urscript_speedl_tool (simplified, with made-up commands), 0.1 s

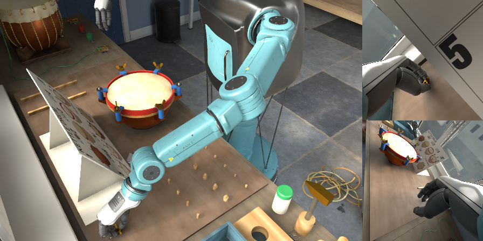R -312 579 1246, 0 100 0, -25 0 -97, 26, tips 15 26 125, 24 67 126, 6 67 125. L -174 767 435, 0 100 0, 79 0 61, 8, tips 15 -34 124, 23 -55 125, 6 -58 125. Base. Camera 790, -1 67 75, 100 1 0

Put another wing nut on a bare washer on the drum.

right: speedl(in_tool([0.000, 0.000, 0.000, 0.00, 0.00, 0.00]), a=5)
right: rq_move(184)
right: set_thumb([0.000, 0.000, 0.000])
right: set_index([0.000, 0.000, 0.000])
right: set_middle([0.000, 0.000, 0.000])
left: speedl(in_tool([0.000, 0.000, 0.000, 0.00, 0.00, 0.00]), a=5)
left: rq_move(255)
left: set_thumb([0.000, 0.000, 0.000])
left: set_index([0.000, 0.000, 0.000])
left: set_middle([0.000, 0.000, 0.000])
set_base([0.000, 0.000, 0.00])
